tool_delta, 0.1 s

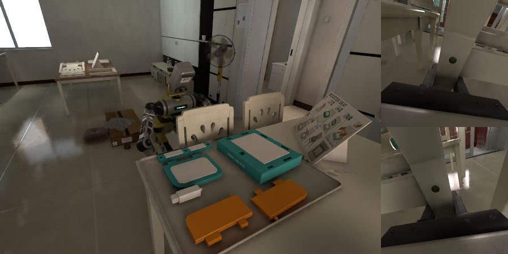R -13 971 907, 46 23 -86, -88 0 -47, 35. L 298 970 1078, 46 23 -86, -88 1 -47, 35. Base. Camera 1335, 1 46 89, 100 -2 0

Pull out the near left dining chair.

R507499499502501501490 L506499498502501499465 B490500499
